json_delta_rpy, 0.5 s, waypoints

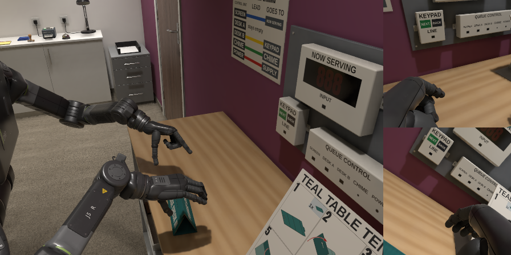R 490 -239 131, 41 3 -91, 91 -8 41, 80, tips 15 -1 124, 21 94 125, 4 94 125, -13 94 122, -28 96 107. L 522 -22 142, 11 -59 -80, -97 10 -21, 70, tips 15 12 122, 15 -104 124, 6 -43 74, -10 -40 67, -21 -39 60. Base. Camera 305 -856 695, 29 84 -46, 94 -34 -3

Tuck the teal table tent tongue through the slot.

{"done": true}
